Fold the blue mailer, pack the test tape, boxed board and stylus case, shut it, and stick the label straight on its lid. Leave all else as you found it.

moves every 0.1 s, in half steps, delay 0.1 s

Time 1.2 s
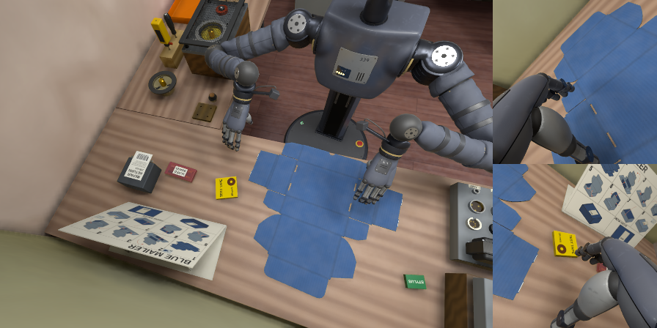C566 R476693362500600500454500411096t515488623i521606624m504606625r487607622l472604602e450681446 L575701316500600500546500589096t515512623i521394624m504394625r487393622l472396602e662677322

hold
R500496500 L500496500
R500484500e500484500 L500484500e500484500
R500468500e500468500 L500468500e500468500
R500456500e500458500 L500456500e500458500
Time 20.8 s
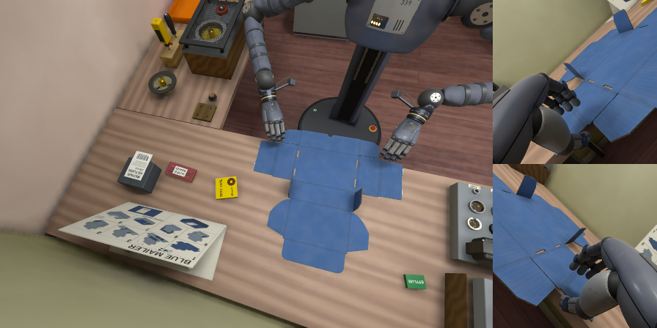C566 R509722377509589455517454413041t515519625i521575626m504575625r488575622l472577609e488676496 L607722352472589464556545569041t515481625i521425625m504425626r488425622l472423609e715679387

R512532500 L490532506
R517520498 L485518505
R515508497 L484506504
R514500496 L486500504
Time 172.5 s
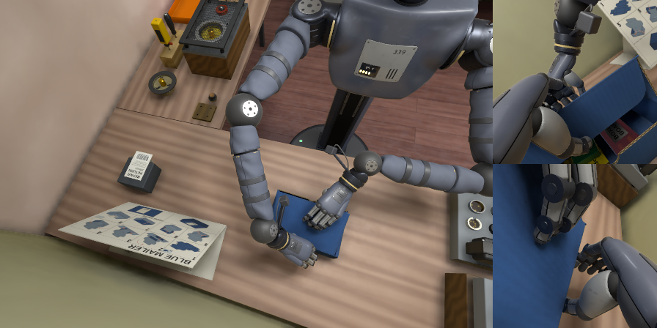C566 R519716267501600499591499458048t514517624i521580625m504582625r487584621l472587609e484631343 L531701293460590481553539575058t514488624i521415626m504416625r487415621l472414609e644671305

Ri500503500 L501530505504494489500t498500500
Rt501496500 L504524509503492488500t499502500i499498500m501497500r500496500l501498500
L503516511501490487500t499502500l501498499
L503510511499488486500t500504500i500497500m500497500r500496500l500496499
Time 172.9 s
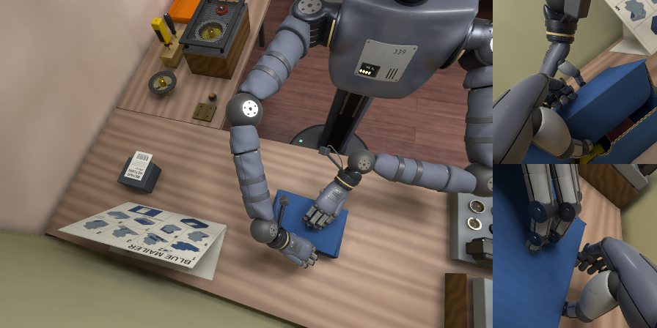C566 R519716267501600499591499458055t514513624i520582625m504583625r487584621l472587609e484631343 L532705295469593480552533579070t513494624i521410625m505409625r487411621l473410609e638671305

Rm500501500 L505508512499488486500m499499500
Rt501498500i501501500 L506508513499490486500t501502500i500499500m499500500r500497500l499495498
L507514516500492488500i499501500
L507524516t501501500i499503500
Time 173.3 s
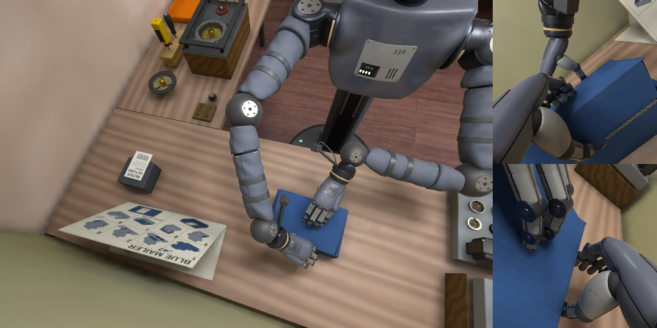C566 R519716267501600499591499458057t515512624i521583625m504584625r487584621l472587609e484631343 L532706297478595477549531581078t514498624i522405625m504404625r487408621l473409609e634672306

L506528513502496497500m500504501
Rt500498500i500501500 L506530510t501500500m500502501r500501500
L503526506t501493500i500505501m500503500r501500500e501506503
Rt500499500 L501520503t501490500i500506501m500504500
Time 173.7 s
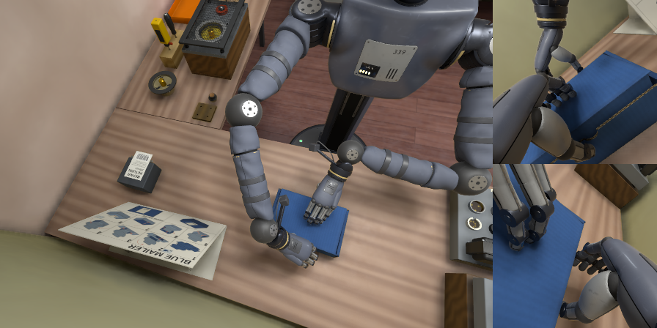C566 R519716267501600499591499458058t515510624i521583625m504584625r487584621l472587609e484631343 L533711299480595477548530582079t515498624i521407625m504402625r487408621l473410609e633675308

Lt501490500i500506501m500505500
Lt500505500i500499500m500506500
L500500500500500500500t500507500i500499500m500507500
Lt500508500m500508500
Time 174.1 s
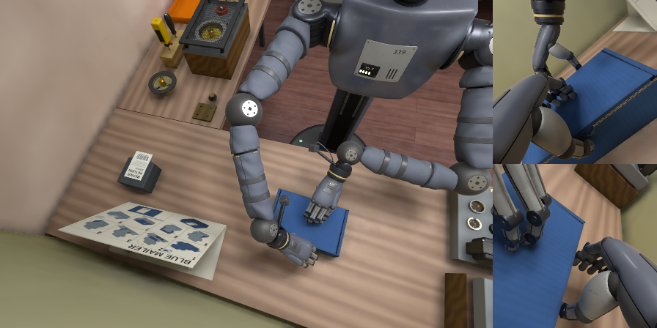C566 R519716267501600499591499458059t515509624i521584625m504584625r487584621l472587609e484631343 L533712299480595477548530582073t515494624i521408625m504404625r488408621l473410609e633675307

Lt500503500m500507501
Lm500507501
Lt500499500
L500504500
L499514502503500499500t500499500
L501522503504500498500m500507500
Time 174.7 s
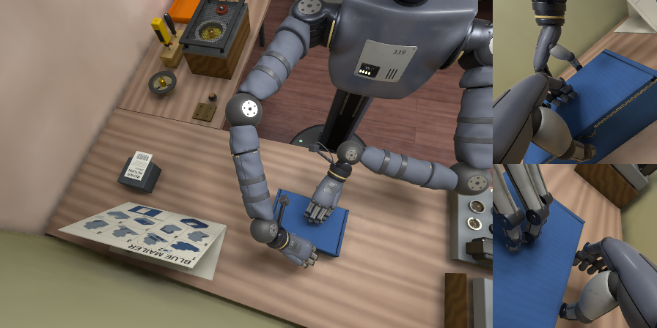C566 R519716267501600499591499458059t515509624i521584625m504584625r487584621l472587609e484631343 L533712299480595476548531582076t515499624i521408625m504407626r488408621l473410609e633675307

L501518503
Lm500506500
hold
Lm500507500
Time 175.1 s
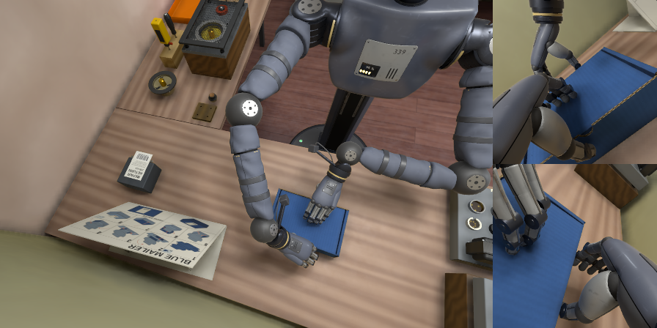C566 R519716267501600499591499458059t515509624i521584625m504584625r487584621l472587609e484631343 L533713299480595476548531582076t515499624i521408625m504407625r488408621l473410609e633676308

R499498497 L502510501
R499484495 L502498504m500508501
R496466491l500499500 L503482506505502499500m500505501r500501500
R487444490499506497500 L504458505504504498500t500495500i500503500m500502500
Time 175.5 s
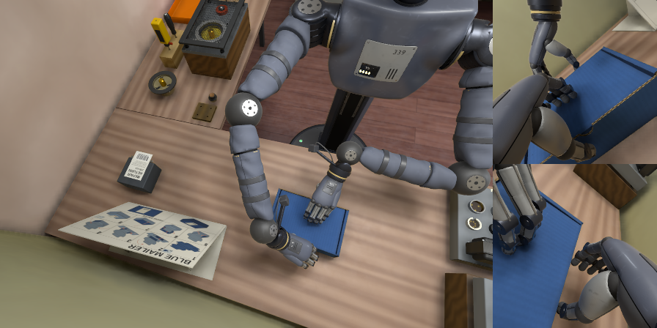C566 R519714266501600499591499458059t515509624i521584625m504584625r487584621l472587609e484631343 L534713300481595477548530582074t515499624i521408625m504411625r488408621l473410609e633675308

R477432496496512495500t500501500r500498500l500498500 L507444500502508497500t500497500m500499500r500503500l500499500e506468478
R461442512492522491500t500507500i500497500m500498500 L510452490501518494500t500494500i500503500m500501499e521458473
R450462526488530489500t500503500m500497500r500497500l500497500 L512468479501528494500t500498500i500503500m500503500r500503500l500502500e537456473
R444474532487534486500t501511500i500494500m500496500l500498500 L513478473501532491500t500492500i500504500r499503500
